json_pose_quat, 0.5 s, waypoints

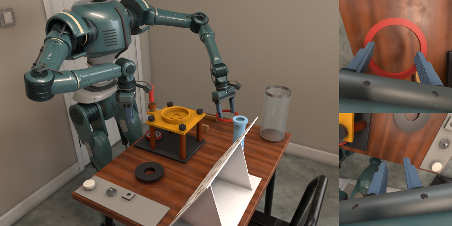R 315 -205 223, 0 -1 -100, 50 -87 1, 29. L 541 233 92, 25 -9 -96, -36 -93 -1, 73. Base. Camera 1029 -1023 818, -48 74 -47, 85 53 -4
{"right": {"position": [0.315, -0.205, 0.223], "rotation": [0.004, 0.966, 0.258, 0.001], "gripper": 0.029}, "left": {"position": [0.541, 0.233, 0.092], "rotation": [0.021, 0.974, -0.180, 0.132], "gripper": 0.073}, "base": [0.000, 0.000, 0.000]}

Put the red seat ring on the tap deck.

{"left": {"position": [0.471, 0.164, 0.187], "rotation": [0.045, 0.928, -0.349, 0.122], "gripper": 0.080}}
